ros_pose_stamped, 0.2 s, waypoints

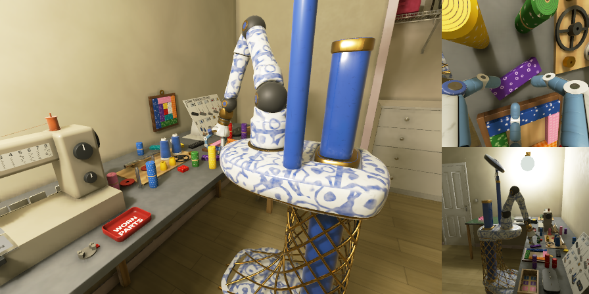R 386 -130 52, 28 12 -95, 77 -62 15, 57, tips 0 -35 137, 32 19 138, -32 18 138. Base. Camera -179 728 437, 50 -80 -34, -86 -51 -4
pose: {position: {x: 0.3864, y: -0.1296, z: 0.0519}, orientation: {x: 0.886, y: 0.437, z: 0.154, w: 0.010}}
gripper: {position: 0.0568}
thumb: {thumb_x: 0.0000, thumb_y: -0.0354, thumb_z: 0.1372}
index: {index_x: 0.0321, index_y: 0.0185, index_z: 0.1381}
middle: {middle_x: -0.0319, middle_y: 0.0182, middle_z: 0.1379}
base: {forward: 0.0000, left: 0.0000, turn_left: 0.000}

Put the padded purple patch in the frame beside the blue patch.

pose: {position: {x: 0.4028, y: -0.1219, z: 0.0405}, orientation: {x: 0.887, y: 0.436, z: 0.154, w: 0.011}}
gripper: {position: 0.0566}
thumb: {thumb_x: 0.0000, thumb_y: -0.0352, thumb_z: 0.1368}
index: {index_x: 0.0321, index_y: 0.0185, index_z: 0.1382}
middle: {middle_x: -0.0319, middle_y: 0.0181, middle_z: 0.1380}
base: {forward: 0.0003, left: 0.0001, turn_left: 0.000}
